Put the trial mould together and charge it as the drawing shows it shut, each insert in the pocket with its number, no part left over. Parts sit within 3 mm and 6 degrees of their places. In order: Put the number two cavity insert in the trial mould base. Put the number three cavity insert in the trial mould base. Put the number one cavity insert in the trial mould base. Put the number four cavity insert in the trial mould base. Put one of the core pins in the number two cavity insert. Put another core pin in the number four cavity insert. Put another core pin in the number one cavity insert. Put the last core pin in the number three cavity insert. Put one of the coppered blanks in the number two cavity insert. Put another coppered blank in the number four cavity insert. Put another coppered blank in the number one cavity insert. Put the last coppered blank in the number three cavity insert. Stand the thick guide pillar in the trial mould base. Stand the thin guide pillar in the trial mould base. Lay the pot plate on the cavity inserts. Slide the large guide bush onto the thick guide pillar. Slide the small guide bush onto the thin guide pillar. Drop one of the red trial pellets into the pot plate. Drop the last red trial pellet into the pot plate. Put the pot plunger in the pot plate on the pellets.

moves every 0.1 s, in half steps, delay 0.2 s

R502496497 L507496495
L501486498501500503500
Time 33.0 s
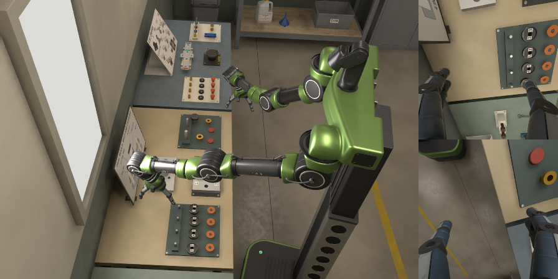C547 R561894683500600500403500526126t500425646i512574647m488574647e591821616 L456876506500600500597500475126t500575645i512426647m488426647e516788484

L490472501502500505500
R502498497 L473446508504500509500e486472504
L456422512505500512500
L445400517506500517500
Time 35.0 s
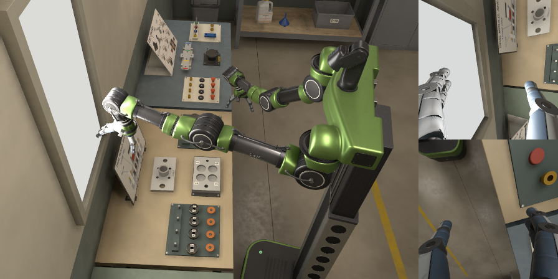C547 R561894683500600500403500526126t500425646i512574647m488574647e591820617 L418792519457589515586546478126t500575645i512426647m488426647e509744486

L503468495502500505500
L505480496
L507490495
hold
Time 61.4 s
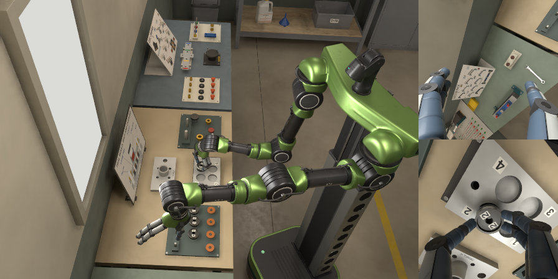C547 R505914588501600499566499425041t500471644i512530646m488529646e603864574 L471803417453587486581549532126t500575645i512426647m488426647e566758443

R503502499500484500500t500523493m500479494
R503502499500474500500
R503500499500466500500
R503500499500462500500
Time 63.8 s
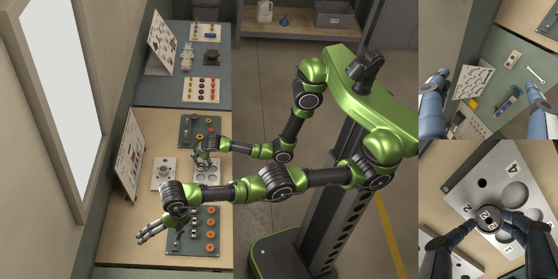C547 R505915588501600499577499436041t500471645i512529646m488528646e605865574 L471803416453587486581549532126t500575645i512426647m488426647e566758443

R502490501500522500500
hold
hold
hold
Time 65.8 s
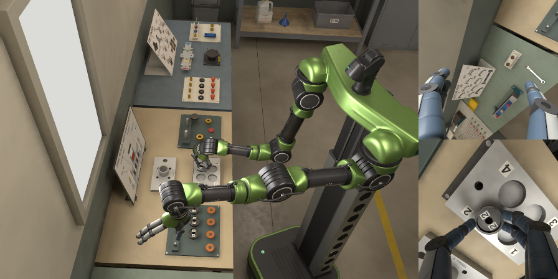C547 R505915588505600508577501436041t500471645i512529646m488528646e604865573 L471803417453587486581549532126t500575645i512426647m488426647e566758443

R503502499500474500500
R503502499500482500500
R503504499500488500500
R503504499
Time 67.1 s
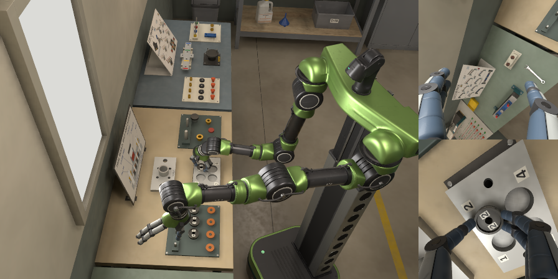C547 R505917588503600508589501455043t500469645i512530646m488529646e607865573 L471803417453587486581549532126t500575645i512426647m488426647e566758443

Rt500498500i500503500
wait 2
Rt500499500m500501500
Rt500499500m500501500
hold
Rt500499500m500501500
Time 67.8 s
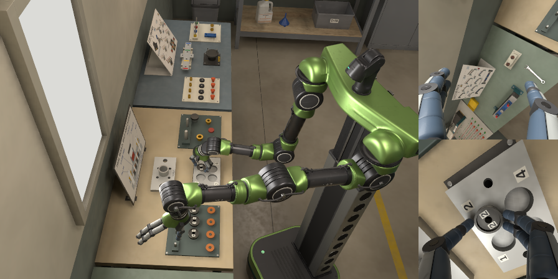C547 R505917587503600508589501455051t500466645i512533646m488533646e607865573 L471803417453587486581549532126t500575645i512426647m488426647e566758443

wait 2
R502490501t500497500i500503500m500503500
R503482499
R501474487
R499470465
R493472432497498501500
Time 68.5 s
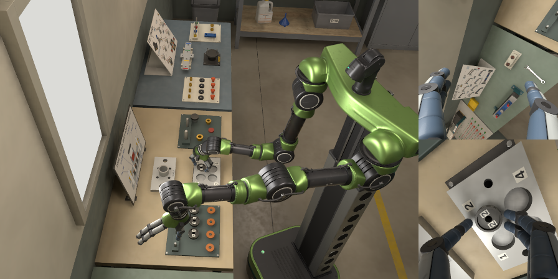C547 R506915587503600508589501455056t500463645i512536646m488536646e607865573 L471803417453587486581549532126t500575645i512426647m488426647e566758443

R489476402
R485482379495500502500
R485486368495500502500
R486490366495500502500
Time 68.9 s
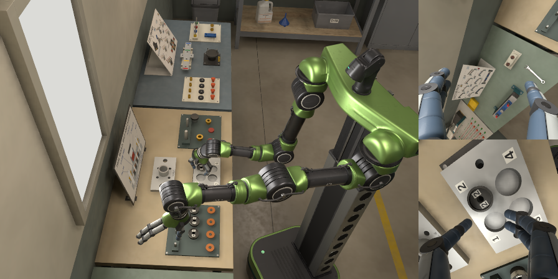C547 R504912576502600507589501455056t500463645i512536646m488536646e605865572 L471803417453587486581549532126t500575645i512426647m488426647e566758443

R486494366495500502500
R486498366494500503500
R486504366
R486506370495500502500
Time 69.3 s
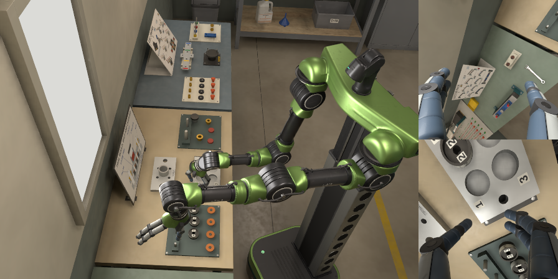C547 R501910553501600504589501455056t500463645i512536646m488536646e600864569 L471803416453587486581549532126t500575645i512426647m488426647e566758443

R487506380495500502500
R490508405495500502500
R494508430
R498510460
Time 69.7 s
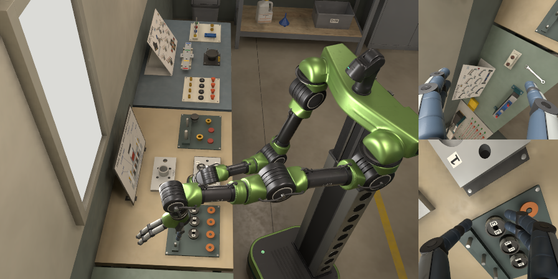C547 R499912531500600502589501455056t500463645i512536646m488536646e593862562 L471803416453587486581549532126t500575645i512426647m488426647e566758443

R499510481
R501508494
hold
hold
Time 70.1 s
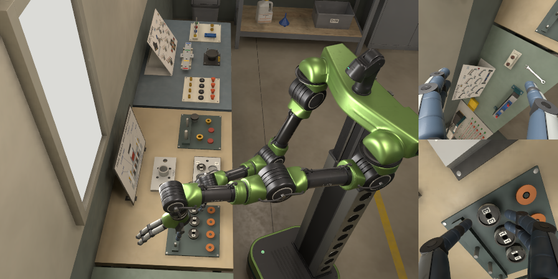C547 R498914524500600501589500455056t500463645i512536646m488536646e589860558 L471803416453587486581549532126t500575645i512426647m488426647e566758443

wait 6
R503498504
hold
hold
hold
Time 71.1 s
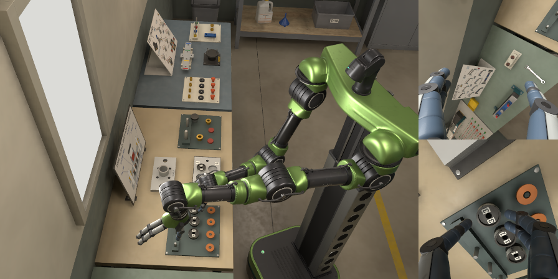C547 R498914524500600500589500455056t500463645i512536646m488536646e589860558 L471803416453587486581549532126t500575645i512426647m488426647e566758443

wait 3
R500510500
R501520498
R501526498
R503524499
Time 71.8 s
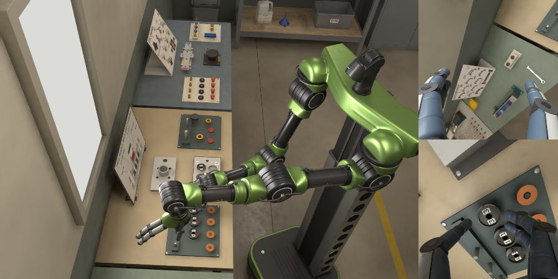C547 R498915524500600500589500455056t500463645i512536646m488536646e589860558 L471803416453587486581549532126t500575645i512426647m488426647e566758443

R502518501
R502512501
hold
hold
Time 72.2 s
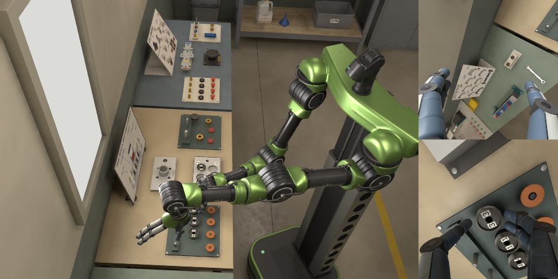C547 R498919524500600501589500455056t500463645i512536646m488536646e589860558 L471803416453587486581549532126t500575645i512426647m488426647e566758443

hold
Rt500504500i500496500m500496500
Rt500505500i500495500m500495500
hold
Rt500505500i500495500m500495500
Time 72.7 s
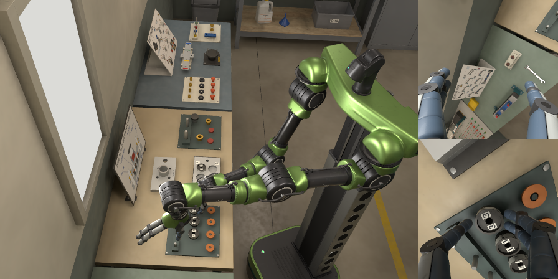C547 R497919524500600501589500455051t500465645i512534646m488534646e589860558 L471803416453587486581549532126t500575645i512426647m488426647e566758443

Rt500505500i500495500m500495500
Ri500500501m500500501
Rt500504499i500496499m500497499
Rt500514496i500489497m500489497
Rt500522493i500481495m500481495
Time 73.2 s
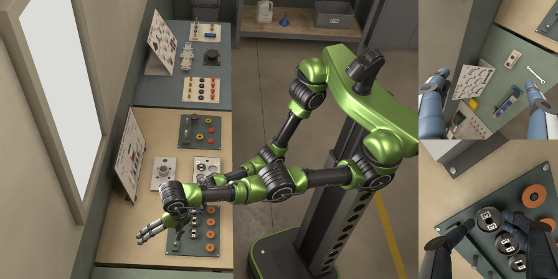C547 R497919524500600500589500455045t500469645i512531647m488531647e589860558 L471803416453587486581549532126t500575645i512426647m488426647e566758443

Rt500524492i500481495m500481495
Rt500524492i500480495m500480495
hold
hold
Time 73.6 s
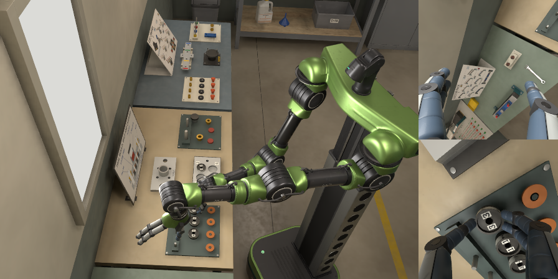C547 R497920524500600500589500455041t500471645i512530646m488530646e589860558 L471803416453587486581549532126t500575645i512426647m488426647e566758443

R502490501
R503480502
R510468515499504502500
R518460533500508500500
R533460564500514500500
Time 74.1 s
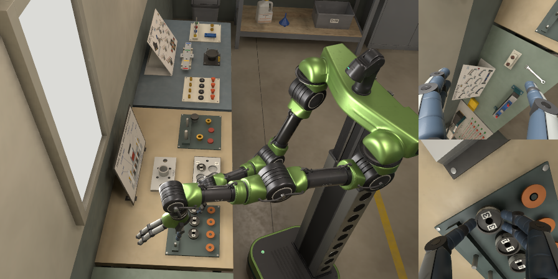C547 R498918524500600500589500455041t500471645i512529646m488530646e590860558 L471803416453587486581549532126t500575645i512426647m488426647e566758443

R545464592500520500500
R556474612500526500500
R560482621500528500500
R563490625500528500500
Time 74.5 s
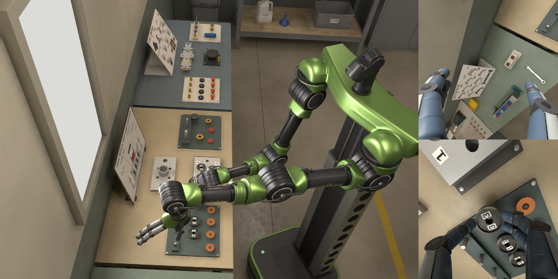C547 R503912535499600500585500447041t500471645i512529646m488530646e598863565 L471803416453587486581549532126t500575645i512426647m488426647e566758443

R561496624500528500500
R559502619501528498500
R556504612501526498500
R546506590503520499500
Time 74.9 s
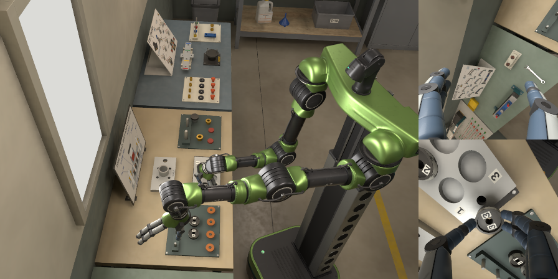C547 R513911556499600499575500434041t500471645i512529646m488530646e610865571 L471803417453587486581549532126t500575645i512426647m488426647e566758443

R534508565502514501500
R521510537502508501500
R513510519
R505506507
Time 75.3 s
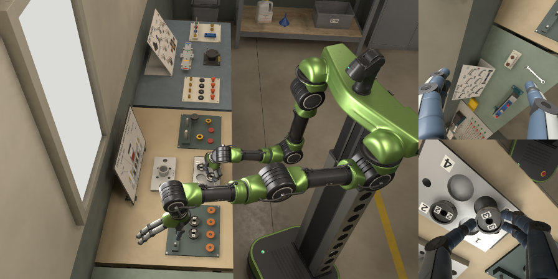C547 R520912571500600500567500426041t500471645i512529646m488530646e617865573 L471803417453587486581549532126t500575645i512426647m488426647e566758443

hold
hold
hold
hold
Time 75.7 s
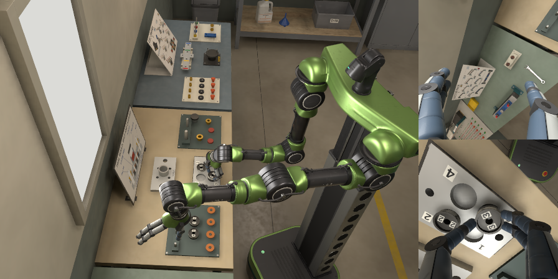C547 R521914572500600500566500425041t500471645i512529646m488530646e618865574 L471803417453587486581549532126t500575645i512426647m488426647e566758443

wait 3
R501500498499502497500
R500502500499498497500
R502504501499494497500
R502502501500484500500
R503502499500474500500
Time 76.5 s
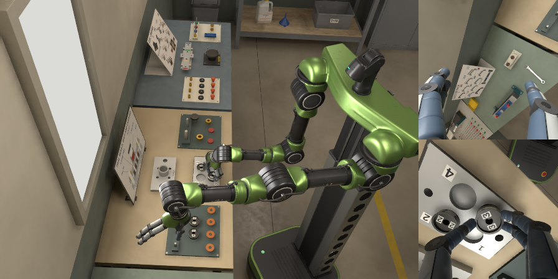C547 R521914572501600500566499425041t500471645i512529646m488530646e617865573 L471803416453587486581549532126t500575645i512426647m488426647e566758443

R503500499500466500500
R503500499500462500500
R503500499500464500500
R502500501499468502500
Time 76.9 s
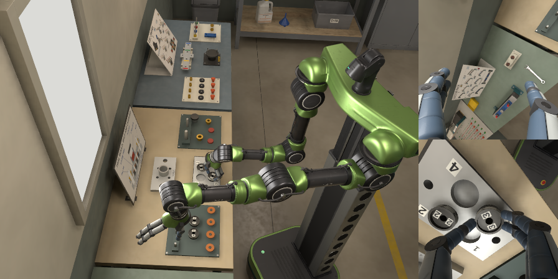C547 R521915572502600500579499439041t500471645i512529646m488530646e619865574 L471803417453587486581549532126t500575645i512426647m488426647e566758443

R502502501499474502500
R502504501499480502500
R503506499500488500500
R503508499
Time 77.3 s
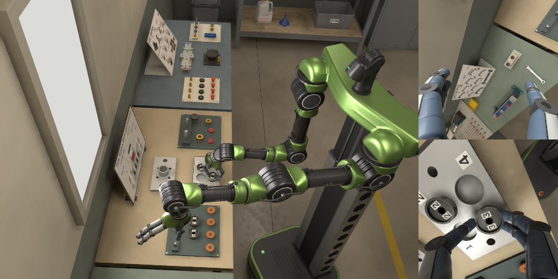C547 R520916572501600500588499453041t500471645i512529646m488530646e622865574 L471803417453587486581549532126t500575645i512426647m488426647e566758443

R503506499
hold
hold
hold
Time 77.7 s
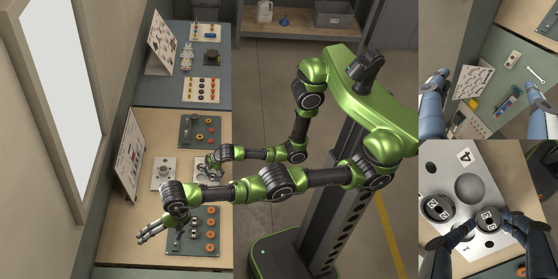C547 R521918572501600500589499455041t500471645i512529646m488530646e622865574 L471803417453587486581549532126t500575645i512426647m488426647e566758443

R502498501t500517495i500485496m500485496
Rt500506499i500495499m500495499
Rt500499500i500501500m500501500
Rt500498500i500502500m500502500
R503498499t500497500i500503500m500503500
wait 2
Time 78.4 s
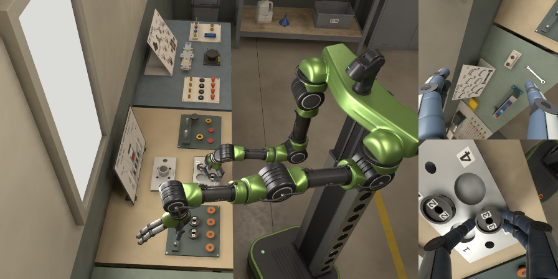C547 R520918572501600500589499455047t500468645i512532647m488533646e622865574 L471803416453587486581549532126t500575645i512426647m488426647e566758443

Rt500499500i500501500
Rt500498500
hold
Rt500498501
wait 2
R502490501t500497500i500503500m500503500
R501480498t500496500
R498470487t500497500
